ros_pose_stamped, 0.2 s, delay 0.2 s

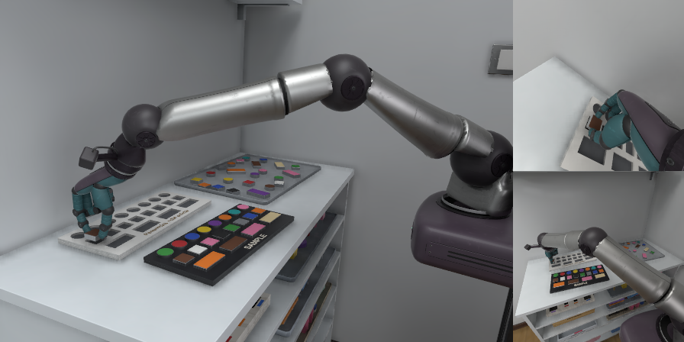R 657 479 35, -1 0 -100, 99 13 -1, 13, tips 16 28 124, 16 66 125, 6 45 63, -10 43 56, -22 42 51. Base. Camera 36 931 362, 50 -83 -27, -85 -53 5
pose: {position: {x: 0.6573, y: 0.4787, z: 0.0346}, orientation: {x: -0.659, y: -0.752, z: 0.002, w: 0.002}}
gripper: {position: 0.0125}
thumb: {thumb_x: 0.0158, thumb_y: 0.0283, thumb_z: 0.1243}
index: {index_x: 0.0156, index_y: 0.0663, index_z: 0.1252}
middle: {middle_x: 0.0063, middle_y: 0.0454, middle_z: 0.0628}
ring: {ring_x: -0.0102, ring_y: 0.0427, ring_z: 0.0561}
little: {little_x: -0.0222, little_y: 0.0422, little_z: 0.0511}
base: {forward: 0.0000, left: 0.0000, turn_left: 0.000}

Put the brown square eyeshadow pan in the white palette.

pose: {position: {x: 0.6579, y: 0.4786, z: 0.0323}, orientation: {x: -0.662, y: -0.750, z: -0.002, w: 0.001}}
gripper: {position: 0.0000}
thumb: {thumb_x: 0.0171, thumb_y: 0.0404, thumb_z: 0.1213}
index: {index_x: 0.0169, index_y: 0.0555, index_z: 0.1222}
middle: {middle_x: 0.0063, middle_y: 0.0446, middle_z: 0.0635}
ring: {ring_x: -0.0105, ring_y: 0.0422, ring_z: 0.0560}
little: {little_x: -0.0218, little_y: 0.0423, little_z: 0.0510}
base: {forward: 0.0000, left: -0.0001, turn_left: 0.000}
